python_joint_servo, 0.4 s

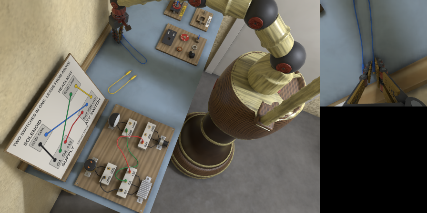R joints 3 56 32 43 0 49 22, 787 -35 919, 0 0 -100, 42 91 0, 11. Torso joints 416. Base. Camera 368 780 2127, 3 -41 -91, -90 -40 15
arm.servo_j([0.048, 0.978, 0.555, 0.749, 0.003, 0.853, 0.382])
arm.gripper.move(0.011)
torso.move(0.416)
base.move(0.000, 0.000, 0.000)

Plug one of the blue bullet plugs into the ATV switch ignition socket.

arm.servo_j([0.049, 0.982, 0.556, 0.748, 0.001, 0.852, 0.383])
arm.gripper.move(0.000)
